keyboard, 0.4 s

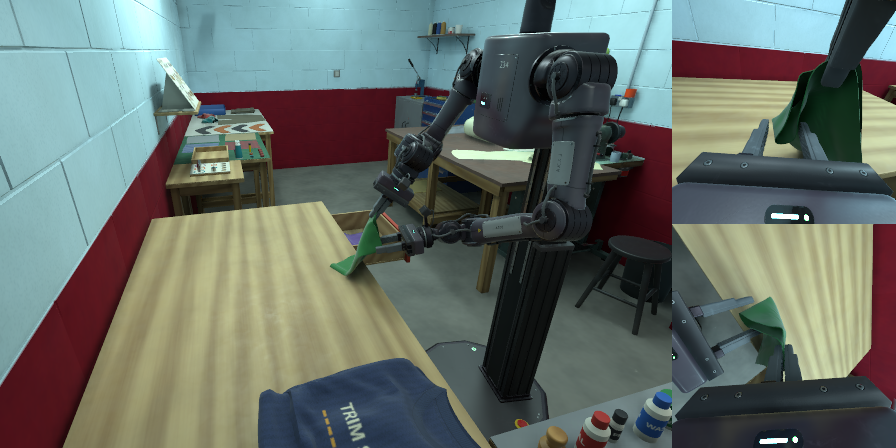R 114 441 1015, -53 85 4, -84 -53 6, 3. L 125 521 970, -98 17 -7, -7 0 100, 43. Base. Camera 1463, 0 42 91, 100 0 0

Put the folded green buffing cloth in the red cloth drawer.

R> x3 L> r1 w1 x14
